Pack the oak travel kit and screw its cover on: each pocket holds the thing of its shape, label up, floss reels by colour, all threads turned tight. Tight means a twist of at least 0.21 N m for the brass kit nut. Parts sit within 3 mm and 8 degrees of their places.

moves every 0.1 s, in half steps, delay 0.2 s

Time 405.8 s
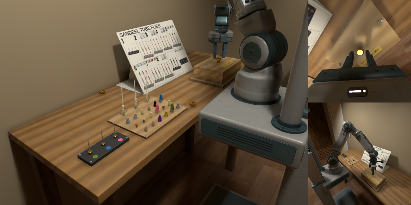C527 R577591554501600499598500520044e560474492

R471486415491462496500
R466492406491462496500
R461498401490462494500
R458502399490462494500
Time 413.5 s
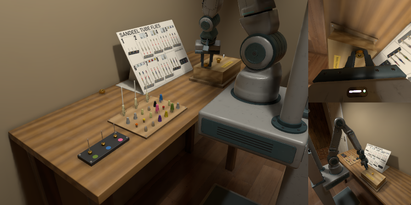C527 R559597538507594534402500521027e561466476

R500504500500612500500
R500504500501618502500
R500504500501622502500e435538520
R501504502501624502500
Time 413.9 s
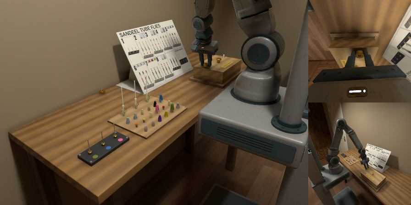C527 R560597538522594527422500563027e551469475

R501504502500622500500
R501504502502622499500
R501504502502622499500
R501504502502622499500e477538546
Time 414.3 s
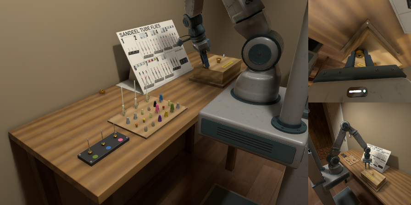C527 R560597538534594497507501600027e538478482

R501504502502622499500
R501504502502622499500
R501506502502624499500e502524537
R501506502502624499500
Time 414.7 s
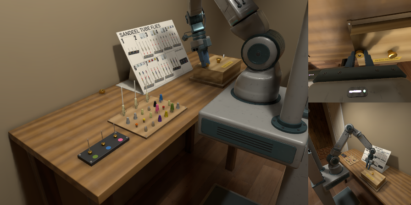C527 R559597538523594474573501569027e536483489

R501506502502622499500
R501506502502622499500e512502515
R501506502502622499500
R502506501502624499500
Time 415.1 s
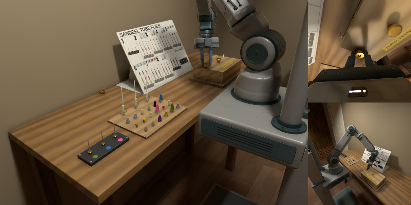C527 R559597538496594466600501490027e538486495

R502506501500624500500e505490488
R503506503499622498500
R503504503499622498500
R503504503499624498500e487482460
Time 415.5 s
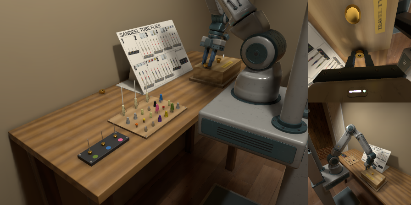C527 R559597538471594480558501418027e540484494

R503504503499624498500
R503504503499622498500
R502504501500622500500e466490437
R504504501500620500510
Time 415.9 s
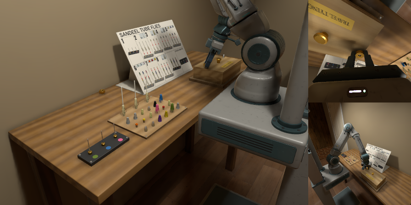C527 R559598538466594508477500403027e538480486

R504504501500586500500
R502502501500540500500
hold
R500500500
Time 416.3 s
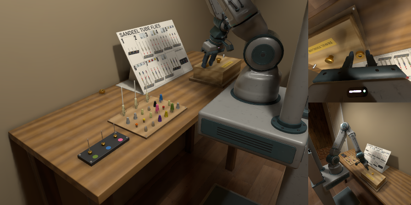C527 R559598538481594529416500446037e533479475

hold
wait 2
R498500501497454497500
R498500501495408495500e519506549
R501500502494384493500
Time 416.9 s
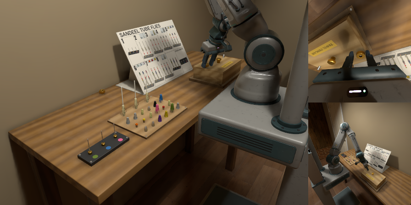C527 R559598538482594529415500448037e533479475

R500502500494382493500
R499500498496382493500e514516544
R500500500498384492500
R500500500500384494500
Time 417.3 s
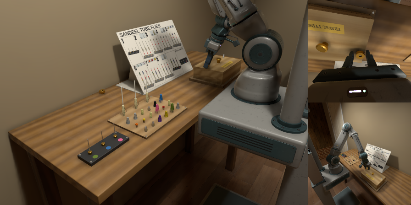C527 R559598538472596510468500405037e536480484

R498500501502384493500e501510518
R500500500502384493500
R498502501504382493500
R498500501505382495500
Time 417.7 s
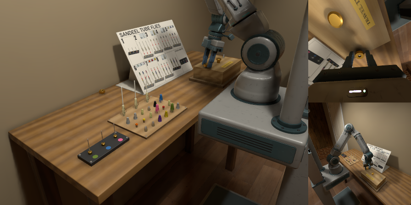C527 R559598538480597487556500417037e537483490

R500500500507384496500e503492487
R500500500508384498500
R498500499508384500500
R499500498507384502500
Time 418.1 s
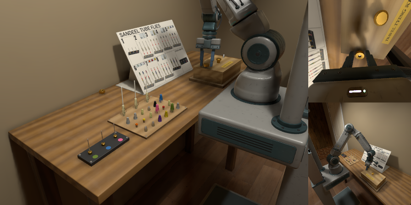C527 R559598538495598481597500475037e538482488

R500500500507384502500e524476481
R500500500505382503500
R498500499505382505500
R500500500504384507500
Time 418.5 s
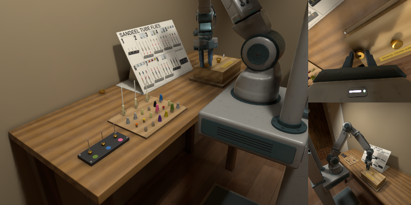C527 R559598538508599490578500563037e544476484

R500500500504384507500
R500500500502384506500
R498498499500382506500e546484502
R500498500498384507500
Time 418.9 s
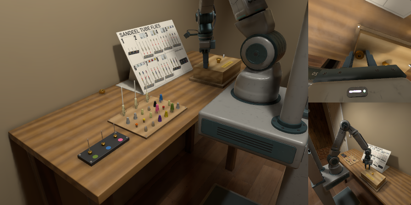C527 R559598538508600498517500599037e552472483

R500500500496384507500
R500500500495384505500
R498500501495390505500
R498500501497428503500
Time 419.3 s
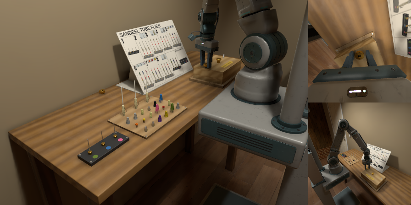C527 R559598538502600502432500573037e564469485

R500500500498470501500
hold
hold
hold
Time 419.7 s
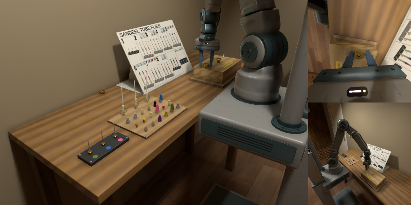C527 R559598538500600500407500538037e568469487

R502500499
R504498499500500500463
hold
hold
